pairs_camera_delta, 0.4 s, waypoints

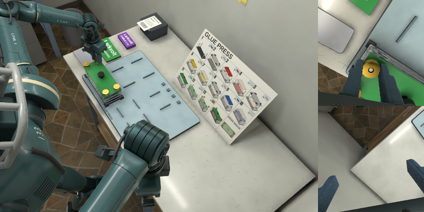R -28 175 623, -4 55 84, -7 -84 54, 110. L -291 -222 1265, -4 55 84, 81 51 -29, 25. Base. Camera 1054, 4 -55 -84

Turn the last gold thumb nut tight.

R: position x=+0 y=+0 z=+0 | L: position x=+0 y=-1 z=-1 rotation rx=-2.2 ry=+29.8 rz=+45.5 grip=-6 | base forward=+0 left=+0 turn_left=+0.0
